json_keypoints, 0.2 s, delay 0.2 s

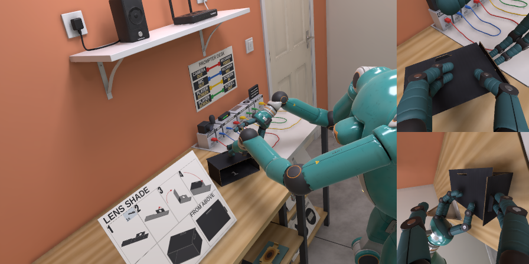R 525 -236 139, 68 49 -55, -44 -32 -84, 126, tips 0 -75 145, 12 68 149, -12 68 149. L 557 -189 105, 27 -73 -63, -96 -23 -15, 38, tips 0 30 146, 12 -25 146, -12 -27 148. Base. Camera 389 1122 808, 22 -89 -40, -97 -17 -17
{"right": {"points": [443.4, -294.9, 204.9, 557.1, -212.6, 200.1, 492.5, -259.5, 78.2], "thumb": [0.0, -75.1, 145.5], "index": [11.5, 67.8, 148.9], "middle": [-11.5, 67.8, 148.7]}, "left": {"points": [524.3, -101.4, 180.0, 529.2, -195.5, 100.2, 585.3, -181.9, 108.9], "thumb": [0.0, 29.6, 146.3], "index": [11.5, -25.2, 146.2], "middle": [-11.5, -26.6, 147.7]}, "base": [0.0, 0.0, 0.000]}

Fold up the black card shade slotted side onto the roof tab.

{"right": {"points": [404.5, -317.6, 228.5, 518.2, -235.1, 224.2, 453.6, -281.9, 101.8], "thumb": [0.0, -75.3, 145.1], "index": [11.5, 73.0, 147.3], "middle": [-11.5, 72.8, 147.5]}, "left": {"points": [542.7, -69.4, 220.6, 548.7, -163.4, 141.2, 602.0, -150.5, 149.3], "thumb": [0.0, 27.3, 145.4], "index": [11.5, -24.9, 146.4], "middle": [-11.5, -25.9, 146.8]}, "base": [-0.1, 0.1, 0.000]}
